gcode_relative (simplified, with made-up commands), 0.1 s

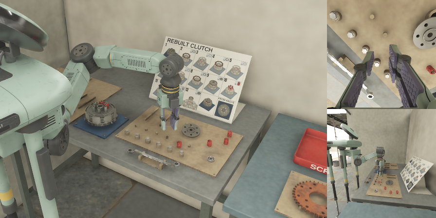R 611 -210 88, -1 0 -100, 86 -51 -1, 28. Base. Camera -301 -855 856, 68 50 -53, 61 -79 3

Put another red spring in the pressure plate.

G91 G1 X2.2 Y-11.9 Z-6.6 A-0.2 B0.5 C-1.0 S27.7
